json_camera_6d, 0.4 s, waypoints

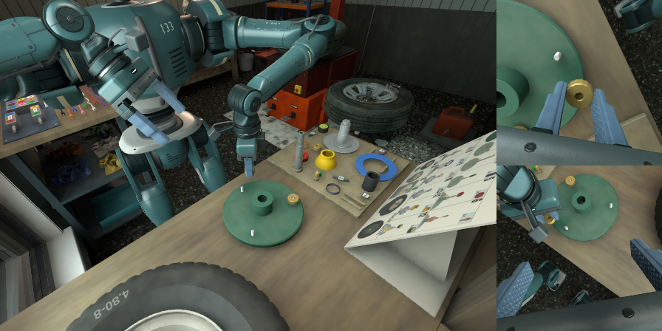R -159 -91 476, 59 62 52, -5 67 -74, 110. L 5 7 665, 6 75 66, 6 -66 75, 29. Base. Camera 526, -6 -75 -66
{"right": {"position": [-0.159, -0.091, 0.476], "rotation": [0.808, -0.411, -0.423, -0.048, 0.668, -0.742], "gripper": 0.110}, "left": {"position": [0.005, 0.007, 0.665], "rotation": [-0.997, 0.005, 0.082, 0.058, -0.662, 0.747], "gripper": 0.029}, "base": [0.000, 0.000, 0.000]}

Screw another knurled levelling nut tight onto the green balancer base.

{"right": {"position": [-0.159, -0.091, 0.475], "rotation": [0.808, -0.411, -0.423, -0.048, 0.669, -0.742], "gripper": 0.110}, "left": {"position": [-0.021, 0.028, 0.639], "rotation": [-0.920, 0.297, -0.255, -0.387, -0.595, 0.704], "gripper": 0.025}, "base": [0.000, 0.000, 0.000]}
